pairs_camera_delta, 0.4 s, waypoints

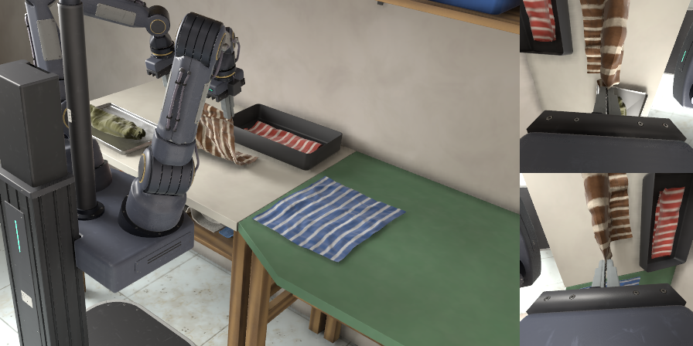R -87 -167 1757, 8 77 63, 63 -53 57, 2. L -266 -248 1879, 8 77 63, -63 53 -57, 2. Base. Camera 919, 7 -87 -49

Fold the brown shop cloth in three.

R: position x=-29 y=+50 z=-9 rotation rx=-6.4 ry=-2.9 rz=+4.3 grip=-2 | L: position x=-28 y=+48 z=-9 rotation rx=-6.4 ry=-3.1 rz=+4.2 grip=-2
